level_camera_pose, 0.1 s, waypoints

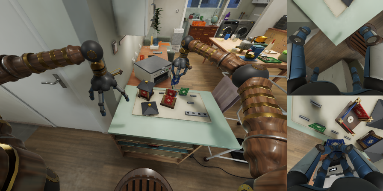R 304 491 740, -1 100 1, -89 -1 45, 2, tips 0 -9 178, 10 0 178, -1 12 178, -12 2 178. L -209 431 405, 0 100 0, 100 0 -5, 195, tips 0 110 179, 110 0 179, 0 -110 179, -110 0 179. Base. Camera 728, 0 71 71, 100 0 0
R576623435499600501411499545002t500500500i500500500m500500500r500500500 L448608351500600500600500495195t500500500i500500500m500500500r500500500 B500500500

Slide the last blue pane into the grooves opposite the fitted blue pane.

R568607428498600501401498517000t500526480i462500469m501462470r538497470
